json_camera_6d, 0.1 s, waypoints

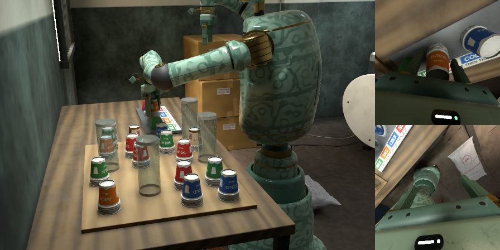R 95 -397 1803, 2 95 31, 26 -31 92, 110. L -145 -60 1630, 2 95 32, 41 -30 86, 69. Base. Camera 519, -2 -95 -31
{"right": {"position": [0.095, -0.397, 1.803], "rotation": [-0.966, -0.064, 0.250, 0.257, -0.308, 0.916], "gripper": 0.110}, "left": {"position": [-0.145, -0.060, 1.630], "rotation": [-0.911, -0.111, 0.396, 0.411, -0.296, 0.862], "gripper": 0.069}, "base": [0.000, 0.000, 0.000]}

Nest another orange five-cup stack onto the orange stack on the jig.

{"right": {"position": [0.095, -0.396, 1.803], "rotation": [-0.966, -0.064, 0.249, 0.257, -0.309, 0.916], "gripper": 0.110}, "left": {"position": [-0.145, -0.066, 1.628], "rotation": [-0.915, -0.113, 0.388, 0.403, -0.297, 0.865], "gripper": 0.069}, "base": [0.000, 0.001, 0.000]}
